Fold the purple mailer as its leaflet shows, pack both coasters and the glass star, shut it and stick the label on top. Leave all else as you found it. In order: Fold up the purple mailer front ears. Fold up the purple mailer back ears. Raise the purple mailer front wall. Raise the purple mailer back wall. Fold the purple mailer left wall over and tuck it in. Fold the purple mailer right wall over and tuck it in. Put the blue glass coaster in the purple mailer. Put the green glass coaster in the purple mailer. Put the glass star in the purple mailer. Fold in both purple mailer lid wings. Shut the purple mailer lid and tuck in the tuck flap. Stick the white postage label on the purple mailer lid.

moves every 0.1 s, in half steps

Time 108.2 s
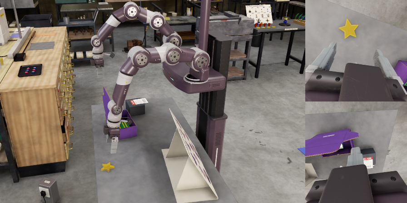C526 R416676691500600499465501594000e469576702 L444728574485599494466500594093e484611591

L476528435
L486548461496500501500
L495560486
L500542500
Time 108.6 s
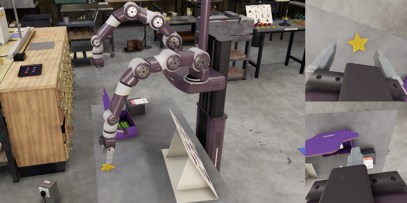C526 R416676691500600499465501594000e469576702 L440738565485599493466502594093e485624587

hold
hold
hold
hold
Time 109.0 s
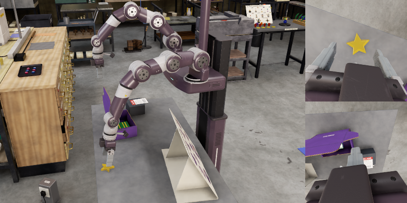C526 R416676691500600499465501594000e469576702 L440740565484598492466502594093e485626587

hold
R501500501
L501498504
R503498503
L501498501
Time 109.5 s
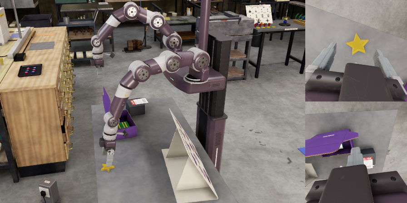C526 R416676691500600499465501594000e469576702 L440740566484598492466502594093e485626587

hold
hold
L503522500501498501500
L504546502
L504552502500498500500
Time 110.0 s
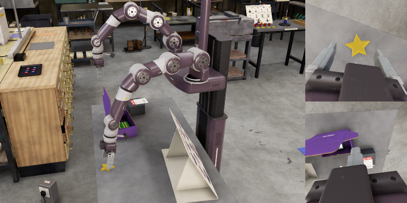C526 R416676691500600499465501594000e469576702 L440745566484598493465501594093e485632587

L503542500
R501498501 L501528501
L501514501
hold
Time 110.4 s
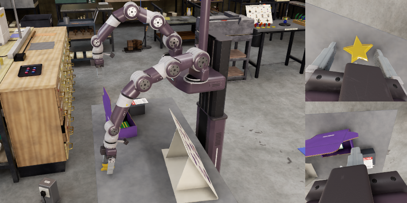C526 R416676691500600499465501594000e469576702 L440752566485599493464501593093e486640588

hold
L503498500500500500463
hold
hold
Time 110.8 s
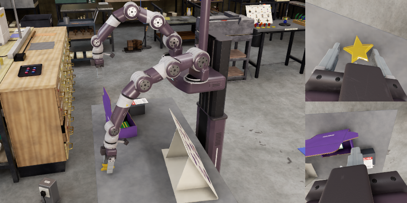C526 R416676691500600499465501594000e469576702 L440752566485599493464501593064e486640588

L501498501
hold
hold
L501460501499506501490
L501420501497512500500
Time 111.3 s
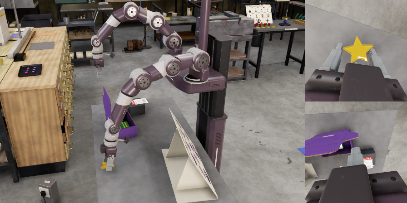C526 R416676691500600499465501594000e469576702 L439747566483598492467502594063e486636587

L503404503497514497500
L507410510499516496500
L516426532500518497500
L527448559499520499500
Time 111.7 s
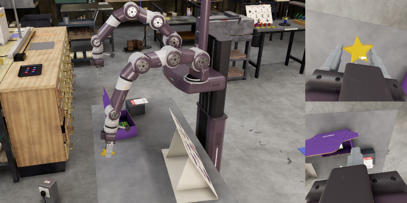C526 R416676691500600499465501594000e469576702 L442730570484598493479504598063e485616589

L535470579499518499500
L540488594501516499500
L541498598501516499500
L541500595501518499500
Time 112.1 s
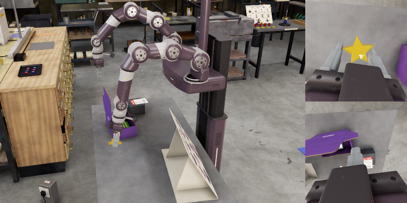C526 R416676691500600499465501594000e469576702 L450728589484598495492504600063e484607598

L541498595503518500500
L541498598503516500500
L543498599500516500500
L540500599500518500500
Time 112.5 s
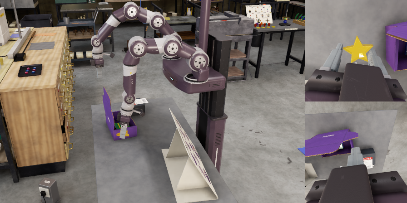C526 R416676691500600499465501594000e469576702 L459728610483598497504504600063e482603611

Re497504500 L534500599503520500500e489496570
L524498600504522499500
L511498601504520499500
L499500602504516502500
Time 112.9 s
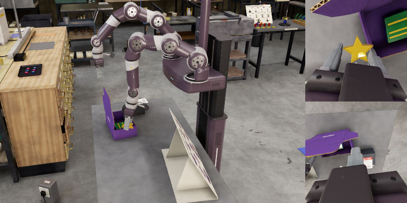C526 R416676691500600499465501594000e469576702 L462728631483599501519502598063e481602627

L482500598504514502500
L471498595503514500500
L459498592503516500500
L454500589503516500500
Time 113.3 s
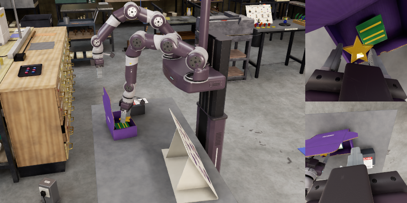C526 R416676692500600499465501594000e469576702 L455728651483598505530501596063e483604642

L459516576503514500500
L469534561500510500500
L483554538
L494564514500502503500
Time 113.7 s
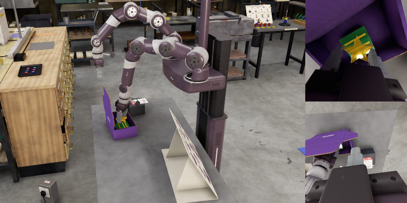C526 R416676692500600499465501594000e469576702 L449737662484599505535500594063e483614649

L501554501
L503534500
L503518500
L501510499500500500512
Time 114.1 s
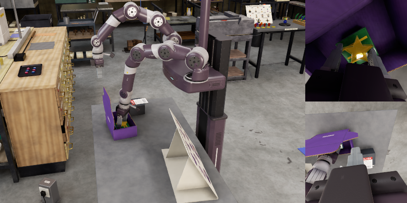C526 R416676691500600499465501594000e469576702 L449745662483598506535501594063e483623650

L501504499
hold
hold
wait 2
L504492496
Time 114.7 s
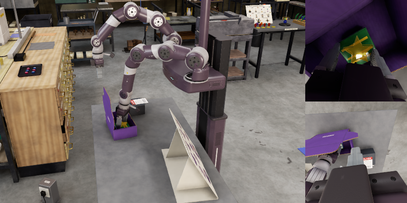C526 R416676691500600499465501594000e469576702 L449745662484598506535501594075e483624650

L511466485500498500500
L515440469500496497500
L522438447497494494500
L531450428496492490500
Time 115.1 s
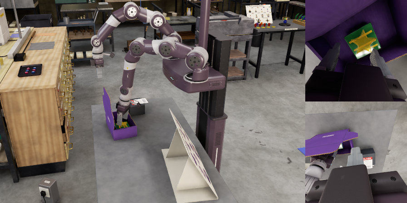C526 R416676692500600499465501594000e469576702 L452735656485599505533500594075e482613646

L533456418496490490500
L533456415496492493469
L535456416496492493500
L535456416498492491500
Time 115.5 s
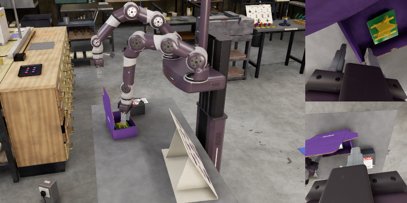C526 R416677691500600499465501594000e469576702 L458726638491600501527501596044e482602634

L536456415498492491500
L536456415499492493500
L536456415499492493500
L535456416499494493500
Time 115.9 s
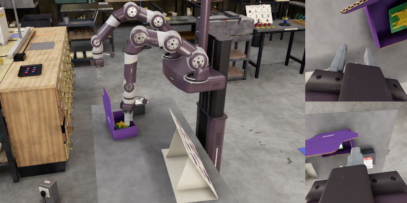C526 R416676691500600499465501594000e469576702 L465716620496600500521501598044e485592620

L532464422499494493500
L527474435500494494500
L517486462
hold
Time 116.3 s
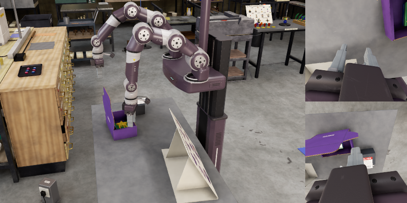C526 R416676691500600499465501594000e469576702 L470711607499600501518499598044e488586610

L504498499499500499500
hold
hold
R514502471 L501500499
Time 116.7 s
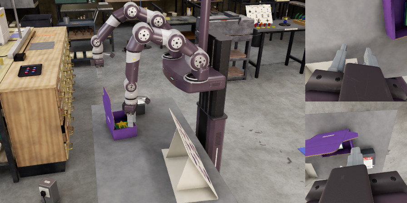C526 R416676691500600499465501594000e469576702 L471711607500600500518500598044e488586610

R524504443
R528504433
R528506433500502500500
R528506433
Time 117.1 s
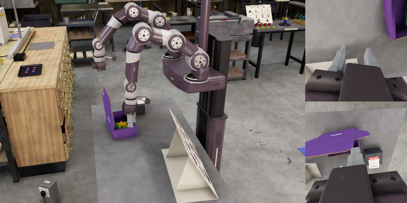C526 R421678678500600500466500594000e471576695 L470711607500600500518500598044e488586610

R525508439
R516518464
R506528489
R503524500
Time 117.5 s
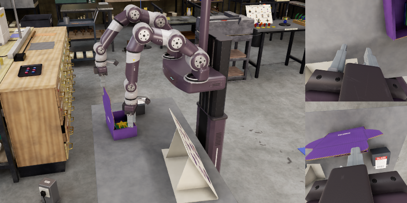C526 R424682669500600500466500594000e471578689 L471711607500600500518500598044e488586610

R504516502
R517510506
R532510511
R538516514
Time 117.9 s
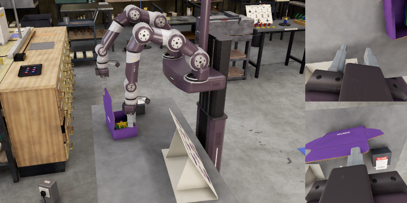C526 R427684671499600499466500594000e472578690 L471711607500600500518500598044e488586610

R538522514
R540526514
R542532516
R540540514
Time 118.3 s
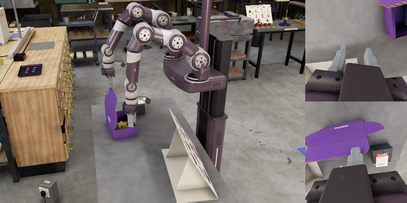C526 R435686674500600500466500594000e475575691 L471711607500600500518500598044e488587610

R536546513
R528544510
R524544508
R518544505
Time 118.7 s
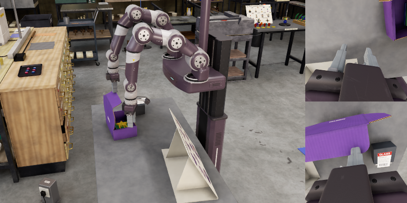C526 R440694676500600500466500594000e474579690 L470711607500600500518500598044e488586610

R511544503
R501542499
R494538497
R489534494
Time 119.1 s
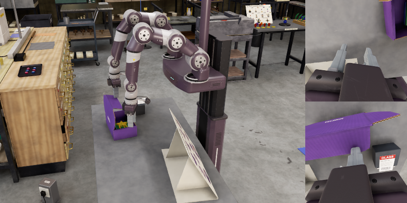C526 R441704676500600500466500594000e470585689 L471711607500600500518500598044e488586610

R486530494
R489522494
R497510500
R519486526
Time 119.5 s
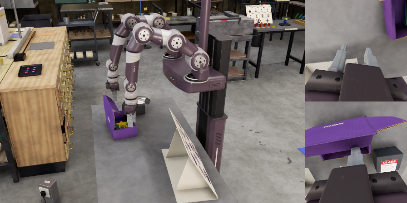C526 R439709675500600500466500594000e468590688 L470711607500600500518500598044e488586610

R536466557
R519468583
R489482597500498500540
R462496592501486499540
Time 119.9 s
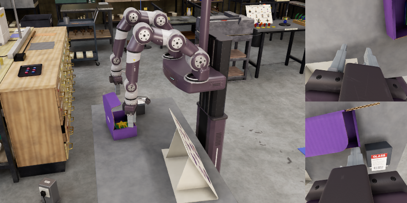C526 R442703691500600499465501594000e469583699 L471711607500600500518500598044e488586610

R447506581501474499540 L493500501
R440510574503466500514 L466500499
R437510564501464501500 L438500497
R426514535501464501500 L427498497
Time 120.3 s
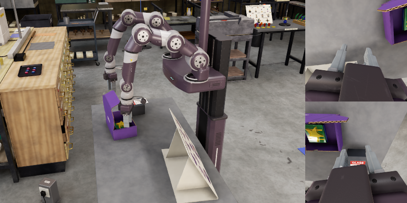C526 R429706706501600499445501583044e463588710 L463711607500600500518500598044e487588610

R415520505501464501500 L422498498500498500500
R413522482501464501500 L422500498
R419520471501468501500 L429500497
R451510480500480503500 L459500497
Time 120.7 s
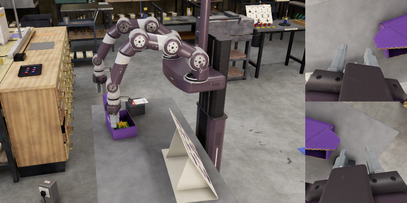C526 R411711704501600500425501567044e456601708 L446711607501600500517500599044e483595612

R485502492 L489498500500500503500
R500496500
R504496502501500501500
hold
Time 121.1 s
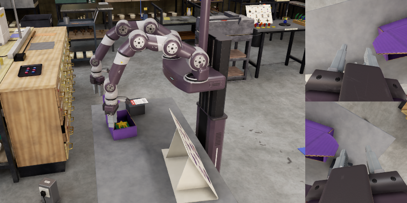C526 R409711704500600500423500564044e456603708 L445711607500600500517500599044e483595612

hold
hold
hold
L504498499
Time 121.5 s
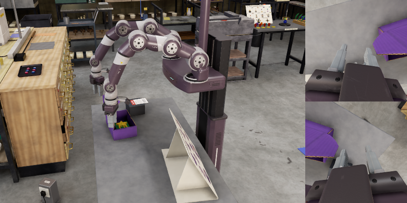C526 R408711703500600500423500564044e456603708 L444711607500600500517500599044e483596612

hold
hold
hold
R506498483 L494498514
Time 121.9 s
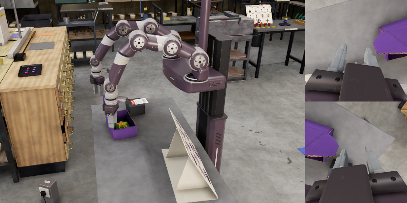C526 R408711704500600500423500564044e456603708 L445711607500600500517500599044e483596612

R511498471500502500500 L489498529500502500500
R511498474 L492500527
R509496483 L499500517
R516496494 L509498513
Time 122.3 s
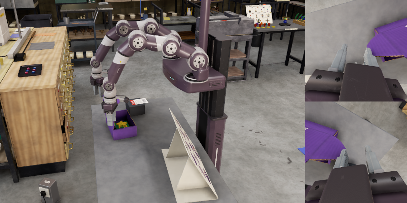C526 R410711699500600500424500565043e456602705 L443711612500600500518500598043e482596615

R526496498 L519498515
R537496499499494499500 L526498519501504501500
R541498497499488499500 L529498525501512501500
R540498490497476500500 L521498529501524501500
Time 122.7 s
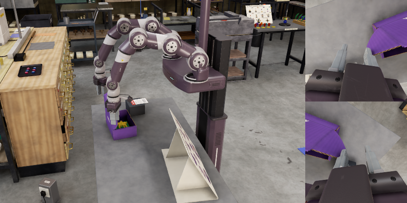C526 R416711699500600501421499561043e458599705 L448711615500600499523501597043e483594617

R535496484499464499500 L514498530500538500500
R528496477499450499500 L506498533500550500500
R520496471499440499500 L499498534501560499500
R516498467500432500500 L493498534501568499500
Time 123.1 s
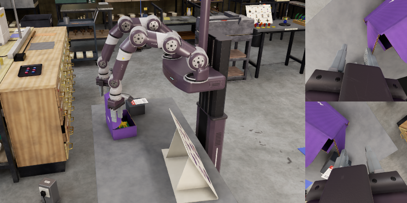C526 R421711695500600500404500529044e460596702 L449711622500600499556500583044e483593622

R514498465500428500500 L489498532501572501500
R511498462499426499500 L484498533501572501500
R510498461499428499500 L482498533500572500500
R509496465500432500500 L483498529500568500500
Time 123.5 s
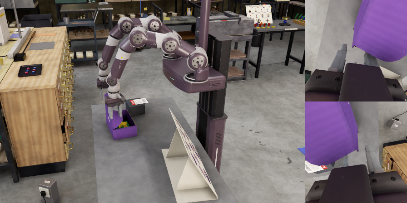C526 R423711687500600500403500474044e461596697 L445711629500600500591500541044e483595627

R508498471500436500500 L488498525501564501500
R511498476500444500500 L493500522501556501500
R513500482499454501500 L502502520501546501500
R524504494499470501500 L516506518500530500500
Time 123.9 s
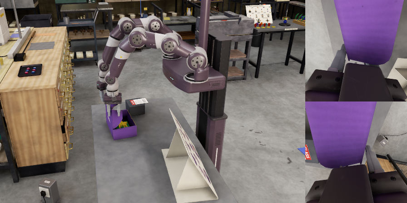C526 R425711682500600500423500436045e462596693 L443712634500600500600500499044e482596630

R534510504500486500500 L529510517500514500500
R539516510 L536514516501506501500
R542520513499500499500 L540520514
R540526514 L543528512
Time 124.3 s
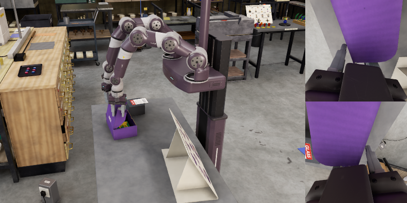C526 R432715684500600500428499431045e463596694 L450715637499600500600501492046e483596632

R539532516 L544534509499498499500
R535538520 L541540506
R529540520501500499496 L537542502
R519528512 L524528500
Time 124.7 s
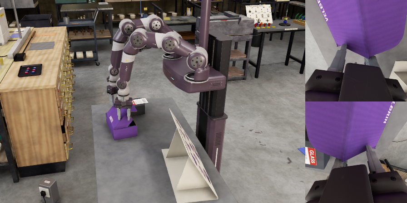C526 R439722688499600499428499431045e462600695 L458722639499600500600501492045e483600634

L511512498
hold
hold
hold
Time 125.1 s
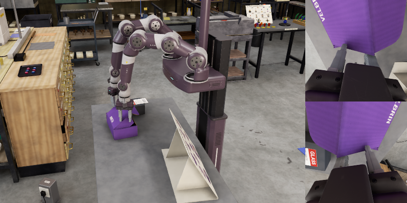C526 R440723688500600499428499431043e462601695 L459724639500600500600500492045e483601634

hold
L520466495498484489540
L535434497495470477540
L535432520491464476527
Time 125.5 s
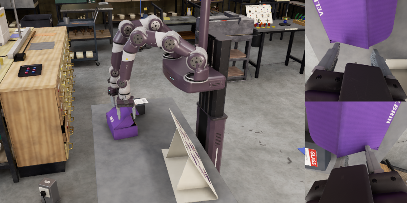C526 R440723688500600500428500431043e462601695 L462717638508600498600492504085e484595634

L523450549487462474500
L504482572483462472500
L488506579481466477500
L489510551486480485500
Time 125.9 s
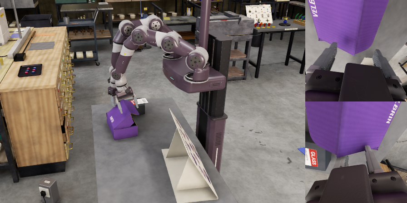C526 R440723688500600500428500431043e462601695 L464712652527596491592477532089e485599645

L498504518
hold
hold
L504514496503500503500
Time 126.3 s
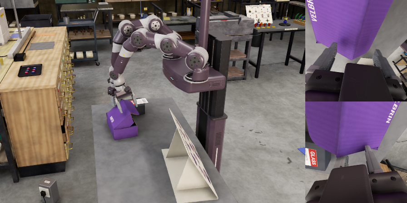C526 R440723688500600499428500431043e462601695 L463713654530595489590476535089e484602647

L506528495504500504500
L507530496504500507500
L504524499504500513500
L503518500507500526500
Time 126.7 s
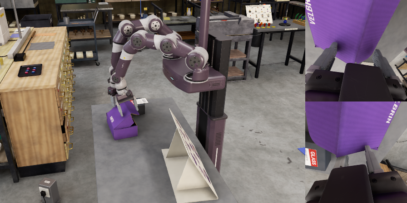C526 R440724688500600500428500431043e462601695 L464719653524597492592480534089e484604646

R501498501 L500514497511500536487
R495492513 L500510497513500537500
R492488527 L499506496513500537484
R487484539 L497504497513500537500
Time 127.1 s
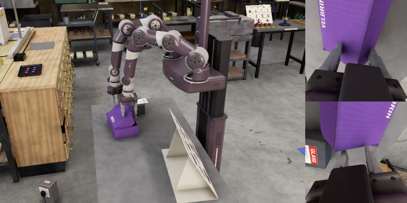C526 R439722691500600500428500431043e462600698 L463722653497600501594503533064e486598645

R485482549 L497504497510500537490
R485480549 L497504497509500533488
R487482542 L497502497509500527490
R492490524 L500500497506500516490
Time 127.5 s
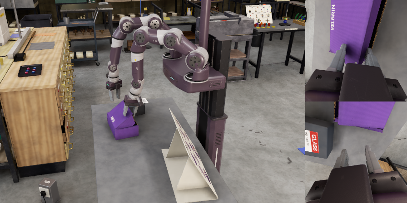C526 R435719702500600499428499431043e461597706 L462722653472596509591523534046e488599644

L500500497501500504494
hold
L503502497499500499490
hold
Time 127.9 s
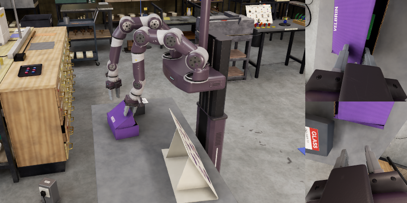C526 R435719703500600499428500431043e461597706 L462722653470595509590526535036e488599644

L504502499501500499507
hold
hold
L501498499500500500500
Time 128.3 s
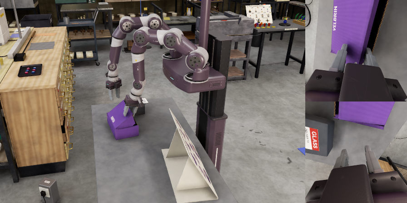C526 R435719703500600500428500431043e461597706 L462723653470595510590525535043e488599644

L501500499
L506506500501502507500
L510514502502502514500
L510520502495500518500
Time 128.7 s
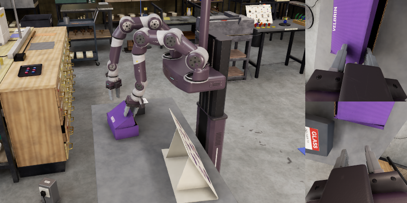C526 R435719703500600500428500431043e461597706 L463724653465593511589530534043e488601645

L510522502488498519500
L517534506501496510500
L525546512520498495517
L521540511511498471500
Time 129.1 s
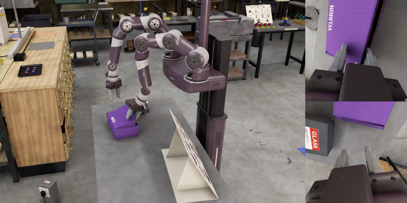C526 R435719703500600500428500431043e461597706 L466731655458590512586535536058e488610648

L514526503491498449500
L507512502484500444500
L507508502485502451500
L503508500489500470500
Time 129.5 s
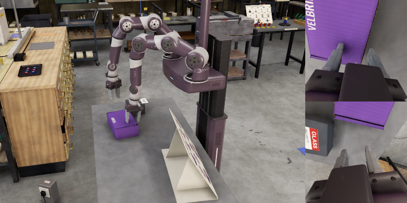C526 R435719703500600500428500431043e461597706 L468735655493600503593506535060e485610648

L503510500495500486500
L503508500
hold
hold
